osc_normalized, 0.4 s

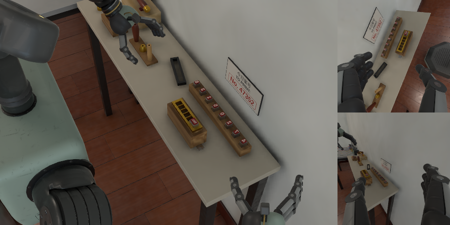R 493 -275 1142, 63 77 -7, 77 -61 20, 126, tips 0 -75 145, 23 74 147, 0 74 147, -23 74 147. L 456 314 1129, 46 -37 -81, -88 -33 -35, 99, tips 0 61 146, 23 -56 147, 0 -56 147, -23 -56 147. Base. Camera 82 -603 1989, 28 57 -77, 89 -45 -1

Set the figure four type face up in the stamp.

[0.000, 0.000, 0.000, 0.000, 0.000, 0.000, -1.00, 0.000, 0.000, 0.000, 0.000, 0.000, 0.000, 0.000, 0.000, 0.000, 0.000, 0.000, 0.000, 0.278, -0.488, -0.205, 0.067, 0.144, -0.115, -0.14, 0.000, -0.054, -0.004, 0.000, 0.086, -0.001, 0.000, 0.086, -0.001, 0.000, 0.086, -0.001, 0.000, 0.000, 0.000]
